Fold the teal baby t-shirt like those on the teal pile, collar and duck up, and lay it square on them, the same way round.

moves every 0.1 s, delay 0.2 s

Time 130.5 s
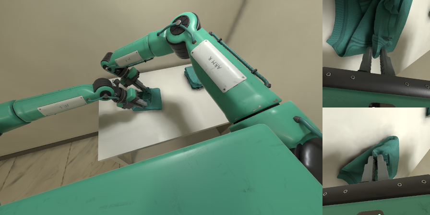C555 R475625368565576492576435508006e520541346 L478623341562576520577436507017e365574281

R498499499 L499499499
R497498499500500501500 L497498499500500501500
R495496499500500502500 L495496499500500502500
R494495499500500503500 L495495499500500503500
R494494498500500503500 L495494499500500503500e498489501
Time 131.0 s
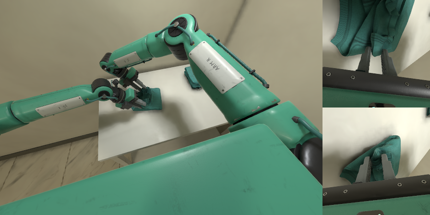C555 R474625368565576492576436508022e519542345 L477623341561576520577436507022e364574280

R495493498500500504500 L494493499499500504500e499488502
R495491498500500506500 L494491499499500506500
R498489499499500509500 L497489499499500508500
R501487500499500510500 L501488499499500511500
R505486500499500512500 L505486499499500513500
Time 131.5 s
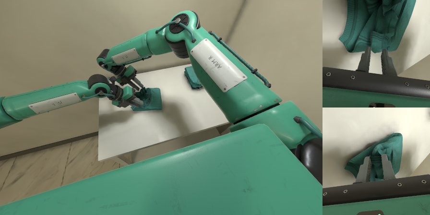C555 R470622367559580492580441508022e520540345 L473620340556580519581442508022e364569281

R508486500499500514500 L508486500499501514500
R511487500498500515500 L510487500499501515500
R513490500498500515500e539489507 L512489500499500515500
R514492500499500514500 L514492501499500514500
R515494500499500513500 L515495501499500513500
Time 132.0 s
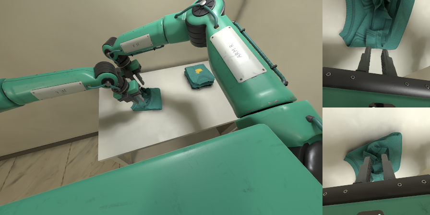C555 R473615367537592490593464509022e540531350 L476613340534592517593464509022e375555294

R514496500499500512500 L515497501499500512500
R514499501499500510500 L513498501499500510500
R512499500499500508500 L511498500499500508500
R509499500499500507500 L509499499500500507500
R505499499 L506499499500500504500
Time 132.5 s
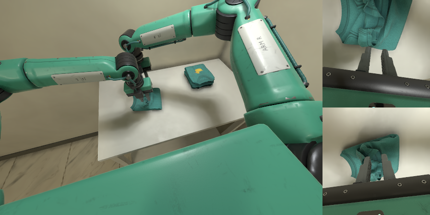C555 R479612368518598488598483510022e555529352 L482611341515598515598484509022e387548303

hold
hold
hold
hold
hold
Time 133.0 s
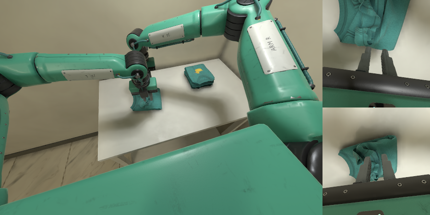C555 R482612368512598487599489510022e562530352 L485611341509599515599490510022e392546306

R502500499498500500500 L501499500500494500500
R503501500497500501500 L502500500499489499503
R504501500496500501500 L503500501499486499500
R505501500496500501497 L504500501499485499500
R505501500496500501500 L504499501499485500500
